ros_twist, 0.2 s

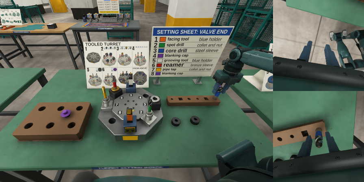R 397 -638 87, 0 -1 -100, -36 -93 0, 38. L 353 367 215, 0 1 -100, -35 -94 0, 36. Base. Head -22 40. Camera 108 -32 506, 71 -28 -64, -37 -93 0

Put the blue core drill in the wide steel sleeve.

right_twist: {linear: {x: 0.000, y: 0.001, z: -0.002}, angular: {x: 0.00, y: 0.01, z: -0.04}}
right_gripper: {position: 0.000}
left_twist: {linear: {x: 0.000, y: 0.000, z: 0.000}, angular: {x: 0.00, y: 0.00, z: 0.00}}
left_gripper: {position: 0.036}
cmd_vel: {linear: {x: 0.000, y: 0.000}, angular: {z: 0.00}}
head: {pan: 0.00, tilt: 0.00}
